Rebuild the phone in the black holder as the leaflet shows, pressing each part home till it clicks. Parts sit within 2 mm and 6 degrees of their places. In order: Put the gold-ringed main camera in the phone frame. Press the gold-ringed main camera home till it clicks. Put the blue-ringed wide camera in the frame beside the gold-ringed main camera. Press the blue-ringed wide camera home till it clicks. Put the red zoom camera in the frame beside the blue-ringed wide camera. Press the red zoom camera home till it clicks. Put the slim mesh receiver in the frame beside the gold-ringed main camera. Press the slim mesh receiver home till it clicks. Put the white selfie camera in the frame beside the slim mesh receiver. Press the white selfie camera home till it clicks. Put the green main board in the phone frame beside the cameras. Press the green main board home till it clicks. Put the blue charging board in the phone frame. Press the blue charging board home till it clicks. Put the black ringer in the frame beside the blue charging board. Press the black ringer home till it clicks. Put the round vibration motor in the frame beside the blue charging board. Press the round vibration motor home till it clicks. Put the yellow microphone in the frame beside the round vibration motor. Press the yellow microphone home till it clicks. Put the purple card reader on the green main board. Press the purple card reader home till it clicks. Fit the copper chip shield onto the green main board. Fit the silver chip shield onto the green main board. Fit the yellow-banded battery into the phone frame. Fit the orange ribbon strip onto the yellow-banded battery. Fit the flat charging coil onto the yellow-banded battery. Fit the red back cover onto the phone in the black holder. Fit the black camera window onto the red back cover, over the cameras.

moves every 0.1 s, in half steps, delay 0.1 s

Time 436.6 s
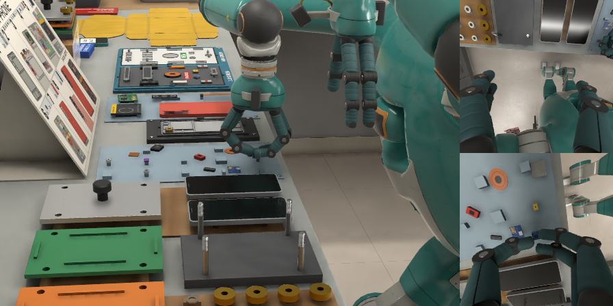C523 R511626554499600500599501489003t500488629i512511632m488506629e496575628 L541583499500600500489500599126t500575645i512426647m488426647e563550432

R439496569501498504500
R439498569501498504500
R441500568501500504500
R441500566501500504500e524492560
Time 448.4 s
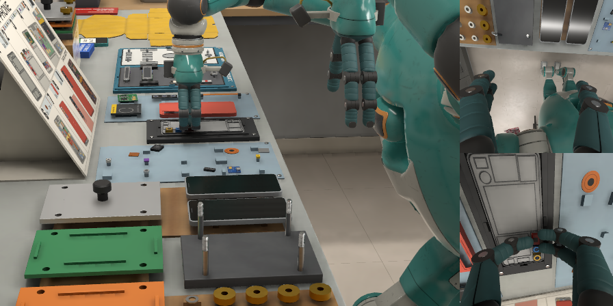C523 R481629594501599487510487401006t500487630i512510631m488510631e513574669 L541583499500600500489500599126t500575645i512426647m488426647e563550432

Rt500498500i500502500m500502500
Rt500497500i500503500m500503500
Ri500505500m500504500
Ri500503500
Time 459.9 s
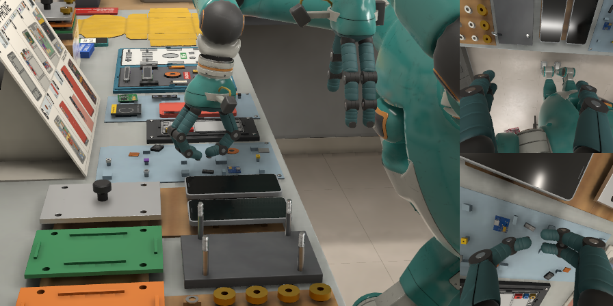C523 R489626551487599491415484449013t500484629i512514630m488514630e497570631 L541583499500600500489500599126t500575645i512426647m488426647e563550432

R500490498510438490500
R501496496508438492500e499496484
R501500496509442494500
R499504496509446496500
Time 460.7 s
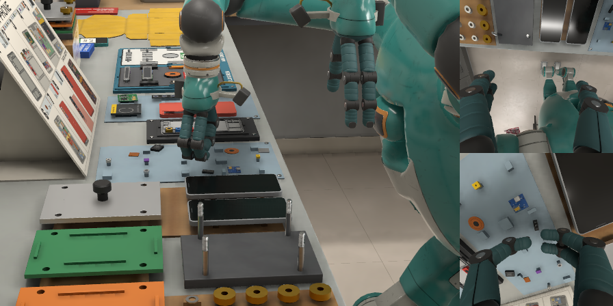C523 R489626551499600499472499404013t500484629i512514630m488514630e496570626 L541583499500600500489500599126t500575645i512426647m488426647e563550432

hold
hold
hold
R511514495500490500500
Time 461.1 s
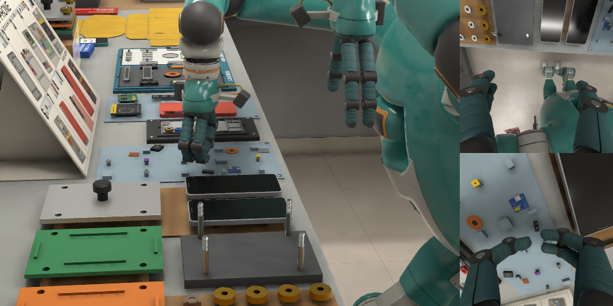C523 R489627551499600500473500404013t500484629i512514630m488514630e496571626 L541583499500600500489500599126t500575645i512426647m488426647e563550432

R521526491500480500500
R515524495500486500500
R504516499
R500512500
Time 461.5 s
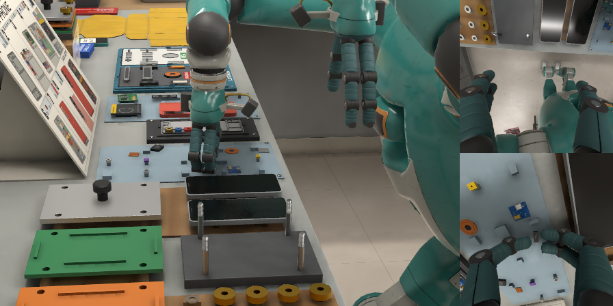C523 R492631550499600500482500402013t500484629i512514630m488514630e496573625 L541583499500600500489500599126t500575645i512426647m488426647e563550432

R500510500
R500506500
hold
hold
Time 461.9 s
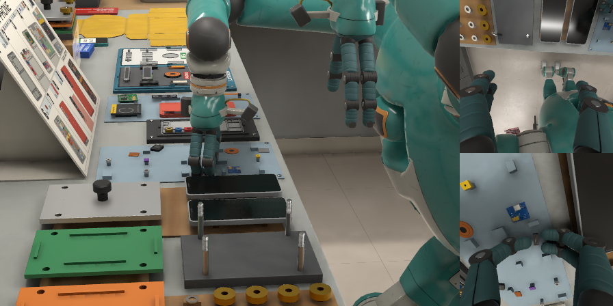C523 R492633550499600500482500402013t500484629i512514630m488514630e496575625 L541583499500600500489500599126t500575645i512426647m488426647e563550432

Rt500504500i500496500m500496500
Rt500505500i500495500m500495500
Ri500495500m500495500
Rt500504500i500495500m500495500
Rt500503500i500495500m500495500
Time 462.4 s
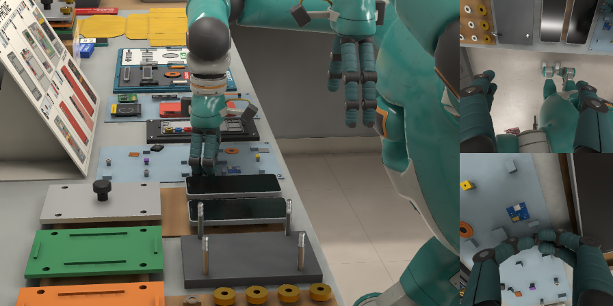C523 R492633550499600500482500402004t500489629i512510631m488509631e496575625 L541583499500600500489500599126t500575645i512426647m488426647e563550432

Rt500501500i500498500m500498500
R500502500t500501499i500499499m500499499
Rt500503498i500498498m500498498
hold
Rt500504498i500496498m500496498
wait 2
R500490500
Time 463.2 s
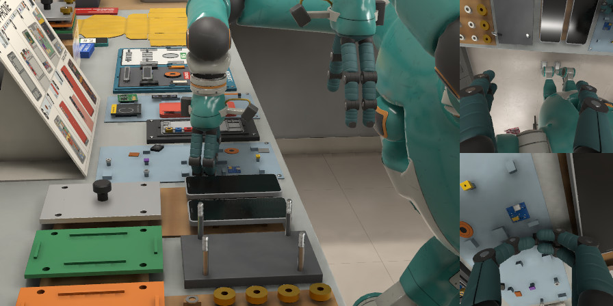C523 R492633549499600500482500402002t500489630i512508631m488508631e496575625 L541583499500600500489500599126t500575645i512426647m488426647e563550432

R499480504500502500500
R490468519500514500500
R481462537500528500500
R474470557500542500500e510476555
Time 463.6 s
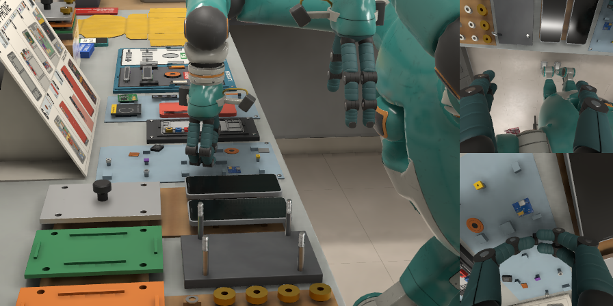C523 R490628552499600500474500403002t500489630i512508631m488508631e496573627 L541583499500600500489500599126t500575645i512426647m488426647e563550432

R469482572500554500500
R466492579500558500500
R464496580500560500500
R464500580500560500500
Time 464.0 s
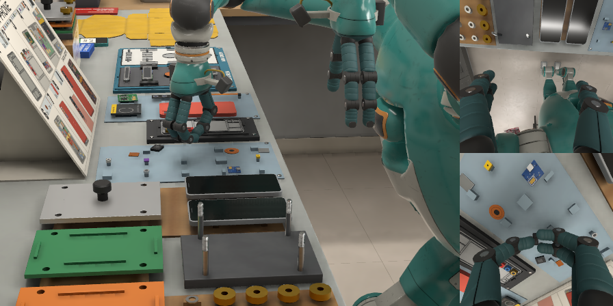C523 R483624568499600499438499422002t500489630i512508631m488508631e499569640 L541583499500600500489500599126t500575645i512426647m488426647e563550432

R464502580500560500500
R462504580502560500500e525494556
R464502578502560500500e525492548
R467504573500556500500e524494542
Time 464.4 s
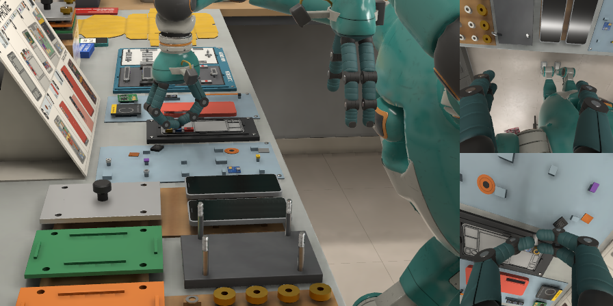C523 R475624586500600500409499458002t500489630i512508631m488508631e504569654 L541583499500600500489500599126t500575645i512426647m488426647e563550432

R471508564500548500500
R479514546500534500500
R487518525500520500500
R494516511
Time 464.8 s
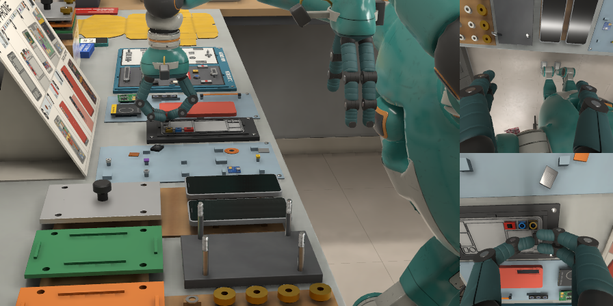C523 R469627598500600499401500489002t500489630i512508631m488508631e509568662 L541583499500600500489500599126t500575645i512426647m488426647e563550432

R498514502
R500512500
R500508500
R500506500
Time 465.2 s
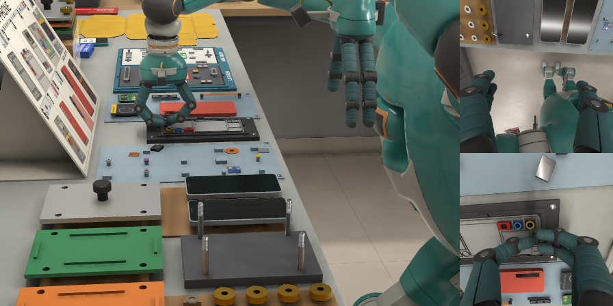C523 R469630599500600499400500491002t500489630i512508631m488508631e509570663 L541583499500600500489500599126t500575645i512426647m488426647e563550432

hold
hold
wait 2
Rt500502498i500498499m500499499
R502502500t500499500i500499500m500499500
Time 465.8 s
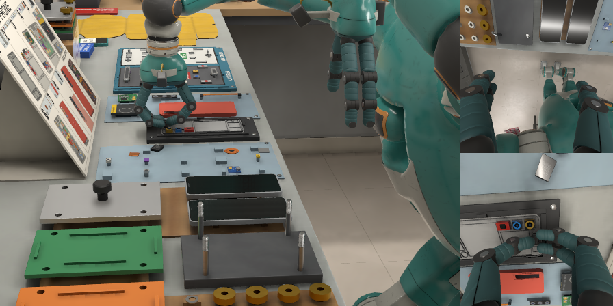C523 R469630599500600499400500491002t500489630i512508631m488508631e509570663 L541583499500600500489500599126t500575645i512426647m488426647e563550432

Rt500498500i500502500m500502500
Rt500497500i500503500m500503500
Rt500496500i500505500m500505500
R500500500i500505500m500505501
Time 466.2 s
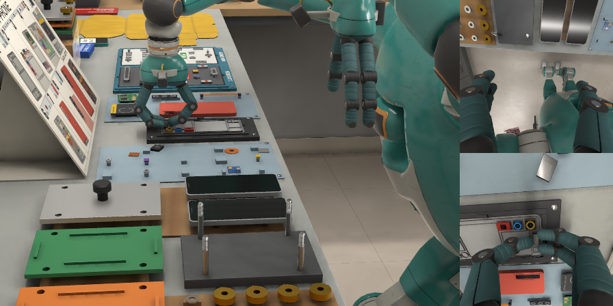C523 R469630599500600499400500490006t500487630i512510631m488509630e509570663 L541583499500600500489500599126t500575645i512426647m488426647e563550432

Rm500505501
Rt500499500m500504501
Rm500504501
hold
hold
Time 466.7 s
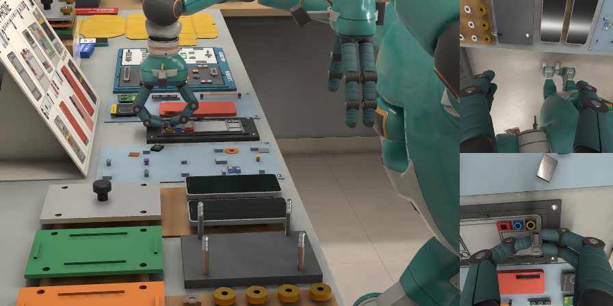C523 R469630599500600499400500491013t500484630i512514631m488514630e509570663 L541583499500600500489500599126t500575645i512426647m488426647e563550432

Rm500502501
R500496500500500502500
R500490500500500508500
R494490499499500513500m500500501
R479496498499500515500m500499500
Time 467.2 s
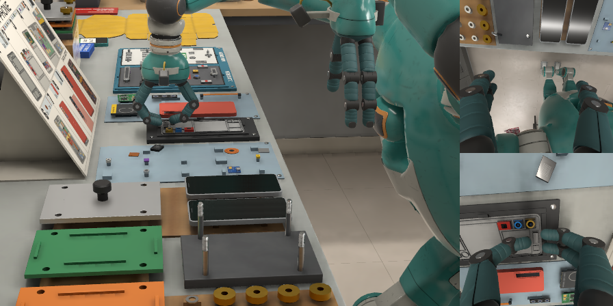C523 R469629599496600499401496491014t500484630i512514631m488516631e510570664 L541583499500600500489500599126t500575645i512426647m488426647e563550432

R477502497498500511500
R487508499
R498512498500500502500t500501500
R500516500
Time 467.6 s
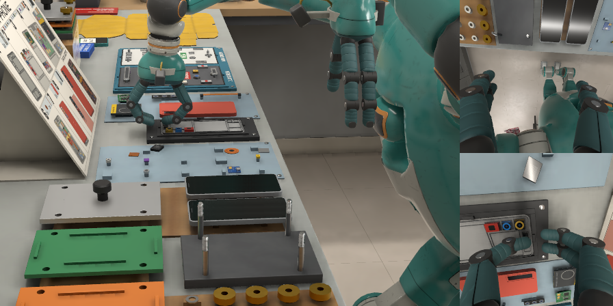C523 R465629598490599498401489491013t500484629i512514631m488515631e510570664 L541583499500600500489500599126t500575645i512426647m488426647e563550432

R500520500
R500524500
R498526500
Rt500497505
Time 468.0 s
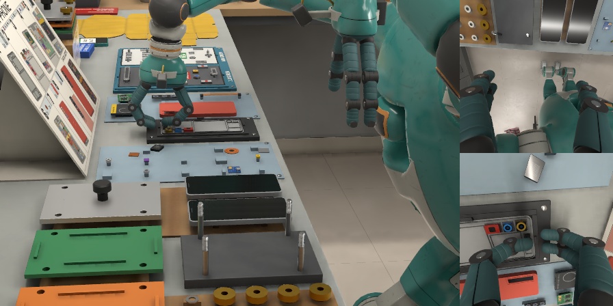C523 R466631598489599498401489491010t500487625i512514631m488515631e510571664 L541583499500600500489500599126t500575645i512426647m488426647e563550432

R496522501
Rt500496507
Rt500495507
Rt500495508
Rt500494509
R496512501
R496494501t500493510
R495482495500494500500t500493509
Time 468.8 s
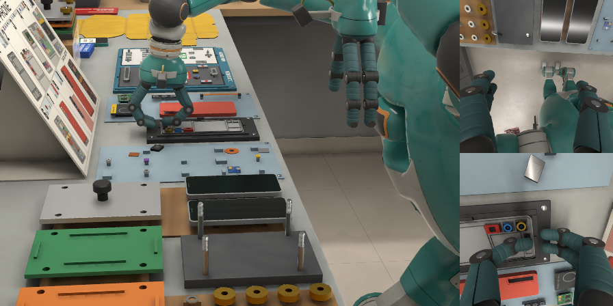C523 R466630598489599498401489491011t500486627i512514631m488515631e510571664 L541583499500600500489500599126t500575645i512426647m488426647e563550432

R493476485500482500500
R487476470500464498500t500498502e484490475
R480484455502446498500t500503496e474494459
R473494444502434498500t500504494e470502447
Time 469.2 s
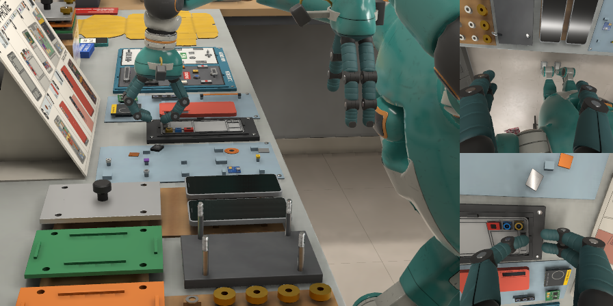C523 R464625595491600497403490476018t500480636i512514631m488515631e508569661 L541583499500600500489500599126t500575645i512426647m488426647e563550432

R473498442502430498500
R473496442502430498500t500502497
R473500442503430497500
R473500442503430497500
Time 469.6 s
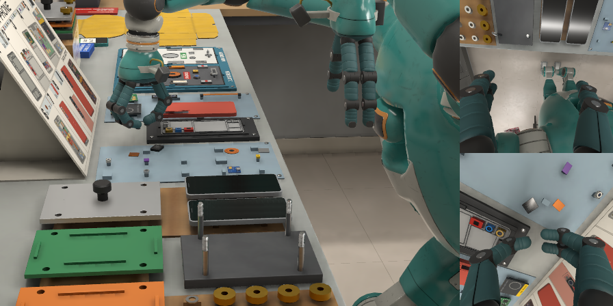C523 R458624582495600495428492431013t500484630i512514631m488515631e502570649 L541583499500600500489500599126t500575645i512426647m488426647e563550432

R473500442504430499500
R473500442504430499500e484502426
R475502442504430499500e487496421
R475502444504432501500
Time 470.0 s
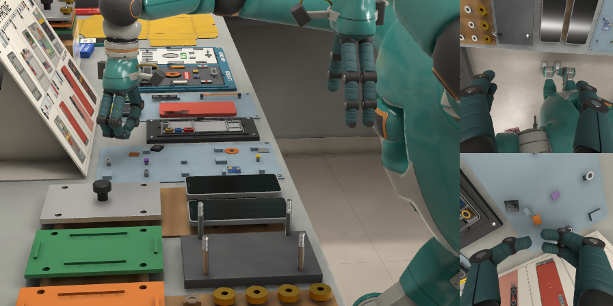C523 R452624570499600496473496404013t500485630i512514631m488515631e497572632 L541583499500600500489500599126t500575645i512426647m488426647e563550432

R476502448502438502500
R480502457502448502500
R487500470502462502500
R492500481500476502500
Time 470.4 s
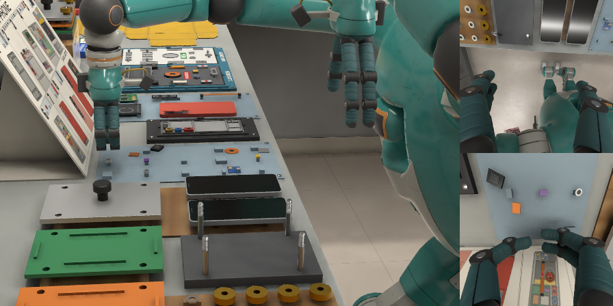C523 R447624558500600499519499402013t500485630i512514631m488515631e496572616 L541583499500600500489500599126t500575645i512426647m488426647e563550432

R494502491500488502500
R497502497500494500500
R500500498
R500500498
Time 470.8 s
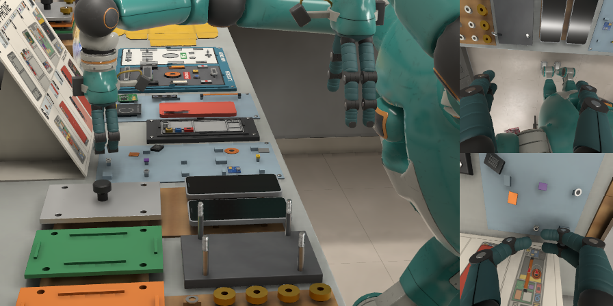C523 R446625556499600499531499405013t500485630i512514631m488515631e496573612 L541583499500600500489500599126t500575645i512426647m488426647e563550432

hold
hold
hold
R513512505500502500500
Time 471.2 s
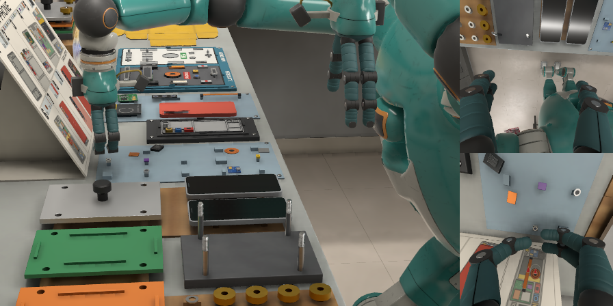C523 R446625555499600499531499405013t500485630i512514631m488515631e496573612 L541583499500600500489500599126t500575645i512426647m488426647e563550432

R524524509
R518524508500502500500
R507516503
R502512500
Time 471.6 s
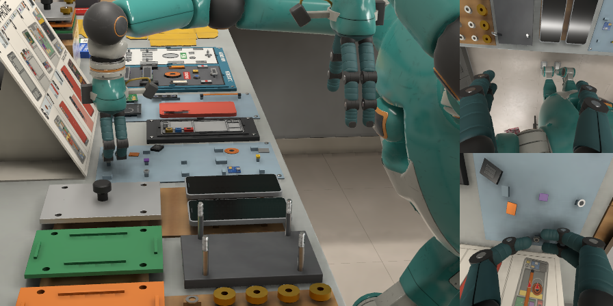C523 R449629557499600499529499404013t500485630i512514631m488515631e496574617 L541583499500600500489500599126t500575645i512426647m488426647e563550432

R500510498
hold
R500502500
hold
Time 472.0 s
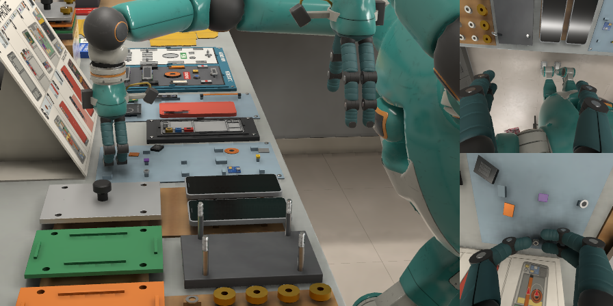C523 R449630556499600499529499404013t500485630i512514631m488515631e495576617 L541583499500600500489500599126t500575645i512426647m488426647e563550432

hold
Rt500504500i500495500m500495500
Rt500505500
Ri500495500m500494500
Rt500504500i500494500m500494500
Rt500504500i500494500m500494500
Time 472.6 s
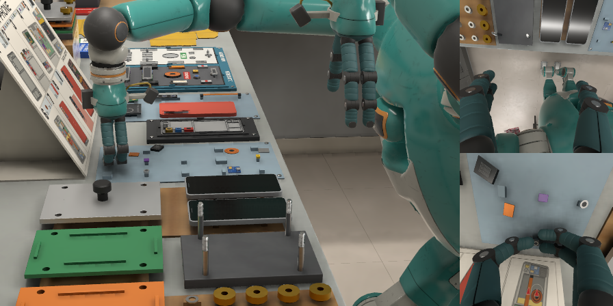C523 R449630557499600499529499404004t500489630i512510631m488511631e495576617 L541583499500600500489500599126t500575645i512426647m488426647e563550432

Rt500499499i500499499m500499499
Rt500501498i500500498m500497497
hold
Rt500503498i500499499m500496498
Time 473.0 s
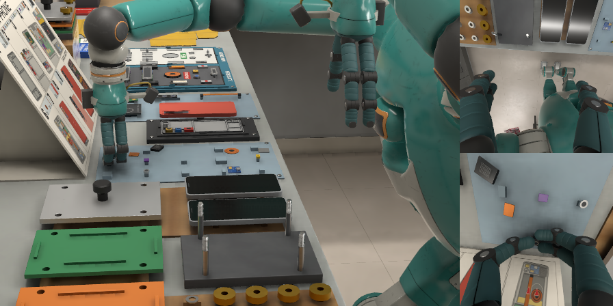C523 R449630557499600499529499404002t500489630i512506630m488509631e495576617 L541583499500600500489500599126t500575645i512426647m488426647e563550432

hold
hold
R500490502
R501480506500494500500
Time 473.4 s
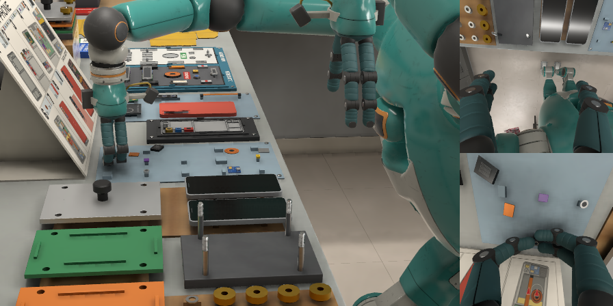C523 R449630557499600499529499404001t500489629i512506629m488509631e495576617 L541583499500600500489500599126t500575645i512426647m488426647e563550432

R507474521500476500500
R512474538500456500500e502484545
R520482553500438500500e506486566
R524490562500428500500e508490572
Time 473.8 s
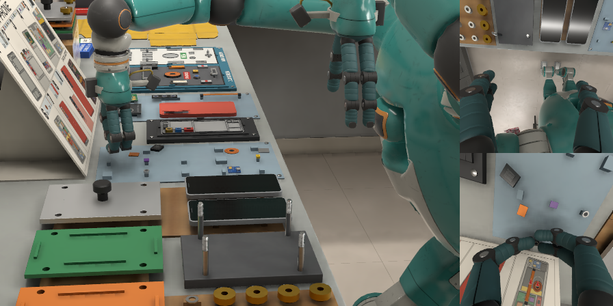C523 R451625561499600499546500411001t500489629i512505629m488509631e496573622 L541583499500600500489500599126t500575645i512426647m488426647e563550432

R525494566500424500500
R525498566500422500500
R525498566500422498500
R525500566502422498500
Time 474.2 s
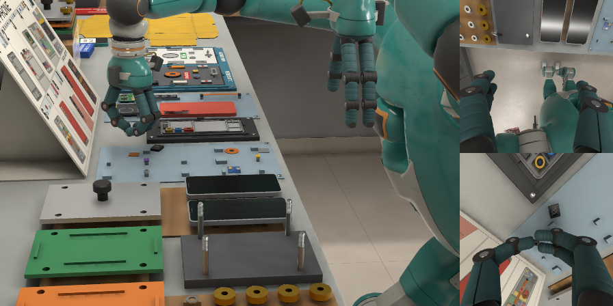C523 R456624575498600498587501450001t500489629i512505629m488509631e498572639 L541583499500600500489500599126t500575645i512426647m488426647e563550432

R525502566502422500500e524498564
R525502566500422500500e529494565
R527502566500422500500
R524502564500424500500
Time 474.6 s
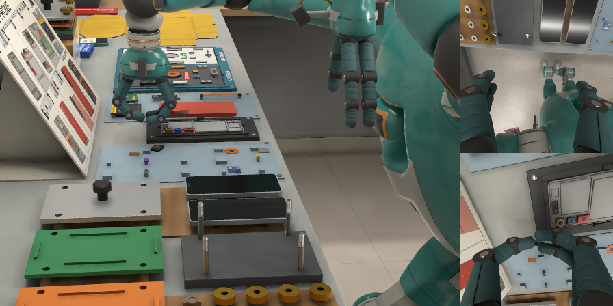C523 R462624590499600498600501508001t500489629i512505629m488509631e504572654 L541583499500600500489500599126t500575645i512426647m488426647e563550432

R521504557502430500500
R519506549502440500500
R514512536500458498500
R507514521500474498500
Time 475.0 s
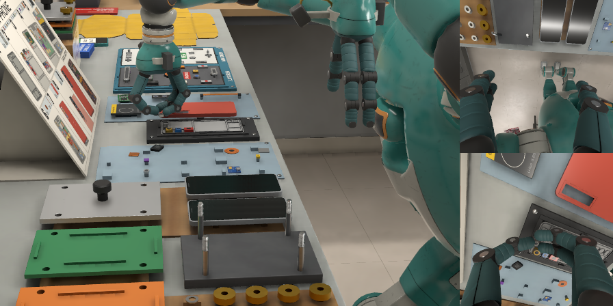C523 R467625603499600499582502557001t500489629i512505629m488509631e510572665 L541583499500600500489500599126t500575645i512426647m488426647e563550432

R502516510
R500516502500496500500
R500512500
R502508498
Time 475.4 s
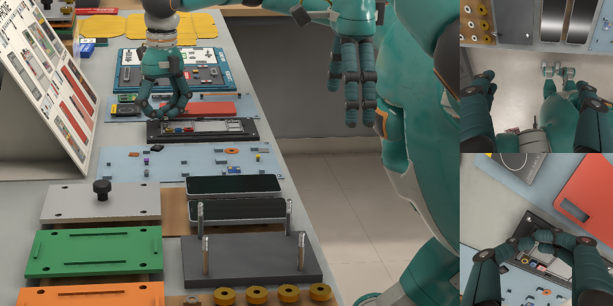C523 R467629606500600498575501567001t500489629i512505629m488509631e512574668 L541583499500600500489500599126t500575645i512426647m488426647e563550432

R500506498
R500504500
hold
hold
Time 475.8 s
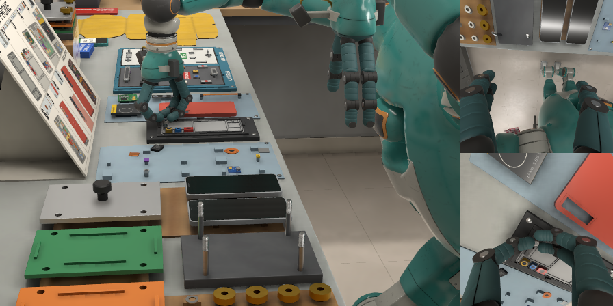C523 R467630606500600498575501567001t500489629i512505629m488509631e512574668 L541583499500600500489500599126t500575645i512426647m488426647e563550432

Rt500501500m500498499
R500498500t500499500m500499500
Rt500498500i500502500m500502500
Rt500497500i500503500m500503500
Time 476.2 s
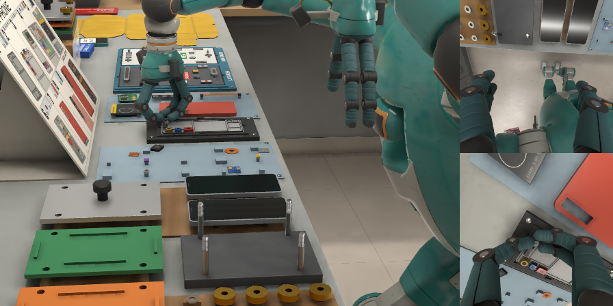C523 R468630606500600498575501567001t500489630i512505629m488509631e512574668 L541583499500600500489500599126t500575645i512426647m488426647e563550432

Rt500495500i500507500m500506500
Rt500497500i500507501
Rm500503499
hold
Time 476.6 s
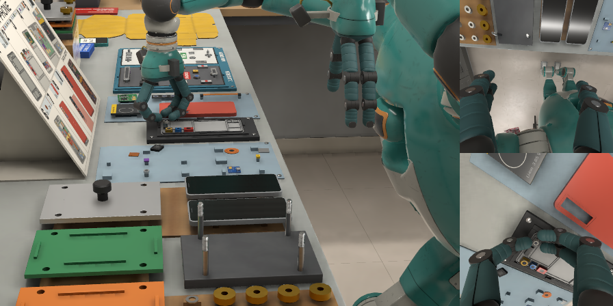C523 R468630606500600498575501567010t500485629i512511629m488513631e512574668 L541583499500600500489500599126t500575645i512426647m488426647e563550432

Ri500502501
hold
R500496500502500500500
R500490500505500495500
R504492499507514492500e491488486
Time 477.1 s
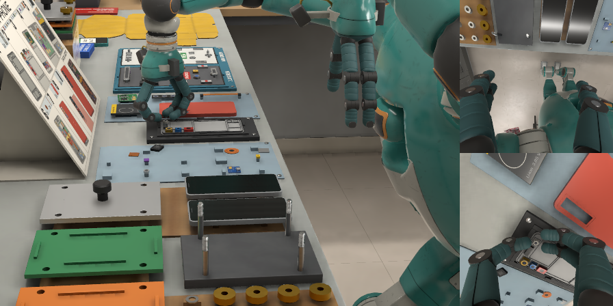C523 R468629606500600499575501567013t500484629i512514630m488514631e512574667 L541583499500600500489500599126t500575645i512426647m488426647e563550432

R512498497507536492500
R518500498505552493500
R520502498503558493500
R516504499503544493500
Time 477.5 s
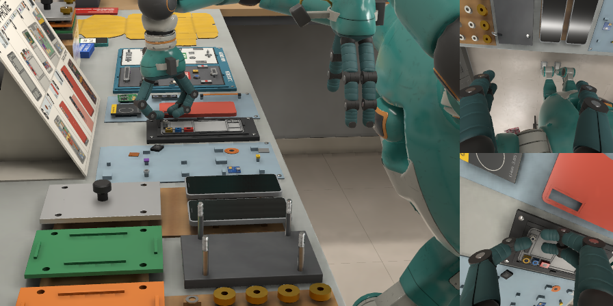C523 R470628606506600502588493547013t500484629i512514630m488514631e510573665 L541583499500600500489500599126t500575645i512426647m488426647e563550432

R508506500501520496500
R502510500
R500516500
R500522500
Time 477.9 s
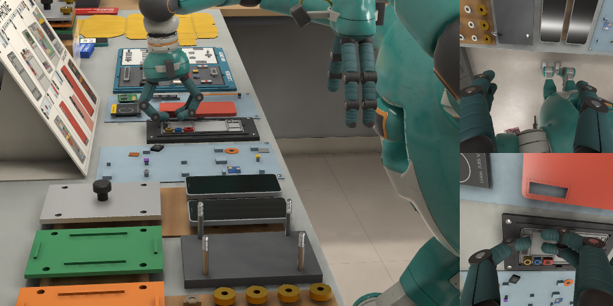C523 R472629605509600501596491528012t500485629i512514630m488514631e510573666 L541583499500600500489500599126t500575645i512426647m488426647e563550432

R502524502
R502526502t500498504
Rt500497506
R505524503t500495507
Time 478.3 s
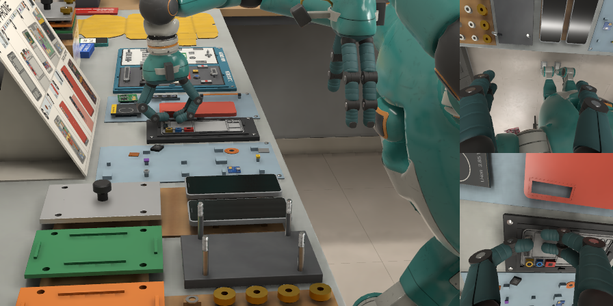C523 R471631605508600501596492528009t500488624i512514630m488514631e510574666 L541583499500600500489500599126t500575645i512426647m488426647e563550432

Rt500494509
Rt500493509
Rt500492510
Rt500491511
R507528503t500490512
R507534503
R507540503t500489512
